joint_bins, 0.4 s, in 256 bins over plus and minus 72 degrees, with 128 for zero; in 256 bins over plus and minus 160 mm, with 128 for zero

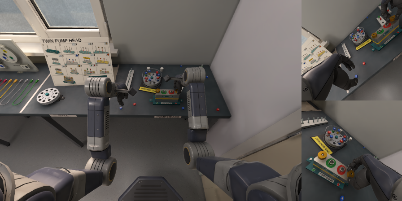R joints -12 35 9 85 -6 -82 1, 600 -153 101, 0 1 -100, 100 0 0, 16, tips 11 31 123, 25 59 124, 7 64 126, -10 43 56, -22 42 51. L joints -14 25 8 108 -3 -97 -3, 503 141 133, -1 1 -100, -99 13 1, 31, tips 15 -24 124, 24 -70 125, 6 -70 125, -10 -40 66, -22 -39 59. Torso joints 582. Base. Head 0 52. Camera 109 1 636, 61 0 -79, 0 -100 0

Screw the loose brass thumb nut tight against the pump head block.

124 128 127 128 115 126 147 2 130 129 128 128 128 128 128 128 128 128 128 128 128 128 128 128 128 128 128 128 128 128 82 128 128 128 128 128 128 128 128 128 128 128 128 128 128 128 128 128 128 128 128 128
